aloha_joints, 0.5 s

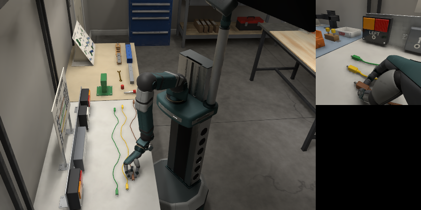R joints -16 57 131 -59 51, 495 166 11, 23 56 -80, 93 -38 0, 1, tips 19 35 122, 17 60 123, 6 44 70. Torso joints 688. Base. Camera 1075 1021 1256, -52 -61 -59, -78 63 4
[-0.287, 0.997, 2.291, -1.028, 0.893, 0.02, 0.019, 0.035, 0.122, 0.017, 0.060, 0.123, 0.006, 0.044, 0.070, 0.688, 0.000, 0.000, 0.000]

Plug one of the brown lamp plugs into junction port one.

[-0.290, 0.985, 2.300, -1.020, 0.895, 0.00, 0.017, 0.035, 0.124, 0.016, 0.058, 0.124, 0.006, 0.044, 0.064, 0.687, 0.000, 0.000, 0.000]
